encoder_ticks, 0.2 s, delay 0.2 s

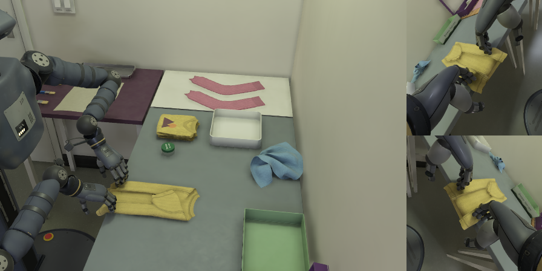R joints 40 45 -80 138 16 -76 59, 348 -74 18, 1 0 -100, 87 50 0, 60, tips 15 9 124, 21 84 126, 4 84 126, -13 85 122, -28 87 109. L joints 50 46 -90 137 17 -74 65, 348 71 17, 0 0 -100, -86 51 0, 60, tips 15 -10 124, 21 -85 125, 4 -84 125, -12 -85 122, -28 -87 109. Torso joints 676. Base. Camera 802 -962 1042, -8 79 -60, 99 11 1
2506,2565,1138,3615,2228,1180,2717,60,15,9,124,21,84,126,4,84,126,-13,85,122,-28,87,109,2612,2569,1028,3611,2236,1208,2790,60,15,-10,124,21,-85,125,4,-84,125,-12,-85,122,-28,-87,109,676,0,0,2048

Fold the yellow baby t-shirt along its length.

2504,2566,1135,3607,2227,1188,2717,60,15,9,124,21,85,125,4,85,126,-13,85,122,-28,87,109,2610,2568,1027,3605,2236,1212,2789,60,15,-9,124,21,-84,125,5,-84,125,-13,-85,122,-28,-87,110,679,0,0,2048
